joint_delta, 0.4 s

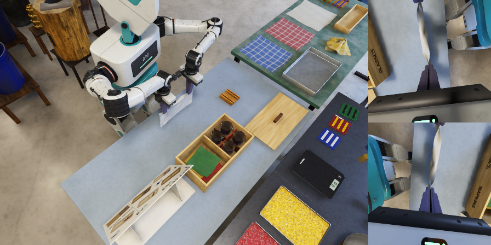R joints 121 25 -114 128 -70 66 15, 296 -76 142, -3 1 -100, 97 -23 -4, 2. L joints 91 37 -85 123 95 -95 -16, 339 115 141, -4 1 -100, -97 22 4, 2. Torso joints 367. Base. Camera 757 -686 1211, -26 48 -84, 85 53 4

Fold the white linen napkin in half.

R464501463464473479461498 L470483477448468515461499 T501 B500500500
